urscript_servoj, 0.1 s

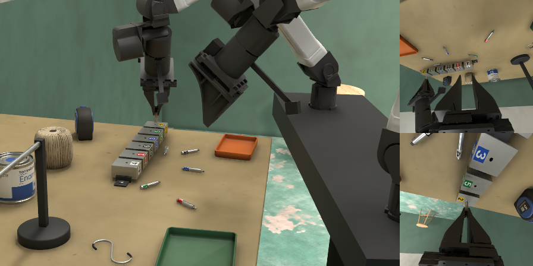R joints 21 43 71 75 118 109, 471 -192 67, 4 -49 -87, 100 6 0, 7. L joints 37 -4 123 24 101 13, 359 98 141, 59 -22 -78, 35 94 0, 23. Camera 419 1121 461, -4 -95 -32, -100 2 4
servoj([0.3597, 0.7419, 1.2471, 1.3107, 2.0613, 1.9074]) # right
rq_move(232) # right
servoj([0.6533, -0.0753, 2.1417, 0.4133, 1.7546, 0.2270]) # left
rq_move(176) # left

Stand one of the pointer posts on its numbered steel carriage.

servoj([0.3590, 0.7450, 1.2421, 1.3201, 2.0579, 1.9361]) # right
rq_move(255) # right
